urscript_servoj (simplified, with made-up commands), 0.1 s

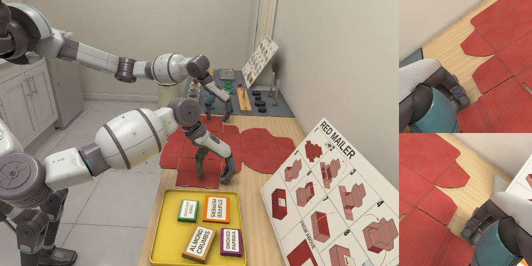R joints 80 35 -47 87 39 -80 37, 871 -222 884, -9 0 -100, 100 -3 -9, 52, tips 21 23 153, 30 96 155, 6 93 154. L joints 81 36 -46 83 43 -76 29, 890 242 884, -9 -1 -100, -99 5 9, 51, tips 21 -22 153, 30 -94 155, 6 -93 154. Torso joints 440. Base. Camera 847 -1011 1460, -3 88 -47, 100 4 3
right: servoj([1.3957, 0.6188, -0.8201, 1.5221, 0.6847, -1.3974, 0.6386])
right: rq_move(145)
right: set_thumb([0.021, 0.023, 0.153])
right: set_index([0.030, 0.096, 0.155])
right: set_middle([0.006, 0.093, 0.154])
left: servoj([1.4133, 0.6262, -0.8104, 1.4453, 0.7555, -1.3251, 0.5088])
left: rq_move(146)
left: set_thumb([0.021, -0.022, 0.153])
left: set_index([0.030, -0.094, 0.155])
left: set_middle([0.006, -0.093, 0.154])
set_torso([0.440])
set_base([0.000, 0.000, 0.0000])

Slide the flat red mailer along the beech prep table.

right: servoj([1.3811, 0.6320, -0.8180, 1.5561, 0.6936, -1.4152, 0.6467])
right: rq_move(148)
right: set_thumb([0.022, 0.023, 0.153])
right: set_index([0.031, 0.095, 0.155])
right: set_middle([0.006, 0.093, 0.155])
left: servoj([1.3988, 0.6529, -0.8173, 1.4927, 0.7655, -1.3424, 0.5410])
left: rq_move(147)
left: set_index([0.030, -0.093, 0.155])
left: set_middle([0.006, -0.093, 0.155])
set_base([0.000, 0.000, 0.0001])
